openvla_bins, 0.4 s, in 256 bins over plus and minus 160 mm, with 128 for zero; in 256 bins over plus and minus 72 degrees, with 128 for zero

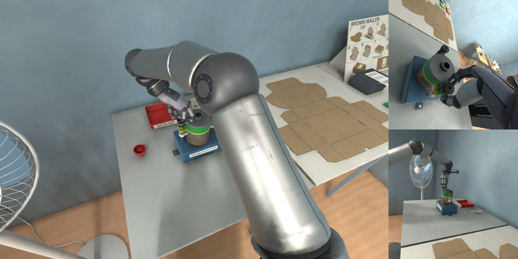R -43 -35 581, 0 67 74, 95 23 -21, 33, tips 12 16 104, 20 62 105, 6 62 105, -8 34 55. Base. Head -22 48. Camera 580, 0 -67 -74

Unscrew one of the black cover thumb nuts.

128 128 128 128 128 128 75 128 131 128 128 124 128 128 123 128 128 128 128 128 128 128 128 128
